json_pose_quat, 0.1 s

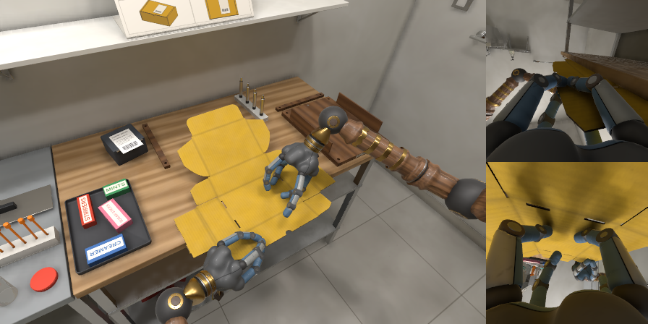R 703 -60 885, 0 59 -81, -87 40 29, 159, tips 0 -51 177, 32 1 178, 0 128 166, -30 0 179. L 578 85 860, 22 -96 -18, 58 28 -77, 3, tips 0 12 178, 12 1 177, -1 -10 178, -11 0 178. Base. Camera 263 338 1607, 60 -36 -72, -49 -87 3
{"right": {"position": [0.703, -0.060, 0.885], "rotation": [0.155, -0.477, 0.822, 0.269], "gripper": 0.159, "thumb": [0.000, -0.051, 0.177], "index": [0.032, 0.001, 0.178], "middle": [0.000, 0.128, 0.166], "ring": [-0.030, 0.000, 0.179]}, "left": {"position": [0.578, 0.085, 0.860], "rotation": [0.280, 0.169, 0.748, -0.577], "gripper": 0.003, "thumb": [0.000, 0.012, 0.178], "index": [0.012, 0.001, 0.177], "middle": [-0.001, -0.010, 0.178], "ring": [-0.011, 0.000, 0.178]}, "base": [0.000, 0.000, 0.000]}

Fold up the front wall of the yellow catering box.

{"right": {"position": [0.700, -0.058, 0.876], "rotation": [0.146, -0.474, 0.824, 0.273], "gripper": 0.170, "thumb": [0.000, -0.060, 0.181], "index": [0.032, 0.000, 0.179], "middle": [0.000, 0.132, 0.164], "ring": [-0.029, 0.000, 0.178]}, "left": {"position": [0.581, 0.087, 0.867], "rotation": [0.237, 0.139, 0.762, -0.586], "gripper": 0.000, "thumb": [-0.004, -0.009, 0.164], "index": [-0.004, -0.010, 0.167], "middle": [0.000, 0.020, 0.155], "ring": [0.019, 0.009, 0.154]}, "base": [0.000, 0.000, 0.001]}
